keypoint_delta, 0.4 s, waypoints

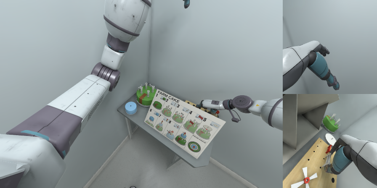R 477 627 429, 2 98 21, -81 -10 58, 32, tips 21 22 153, 22 94 154, 9 55 80. L 207 -30 589, 60 74 30, -32 57 -76, 119, tips 22 14 152, 30 -130 154, 6 -130 154. Base. Camera 689, 0 71 70, 100 0 0

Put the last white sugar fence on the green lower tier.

R468450512480499517496502484t501514498i502487498m500500499 L500500500t500500500i500500500m500500500 B500500500
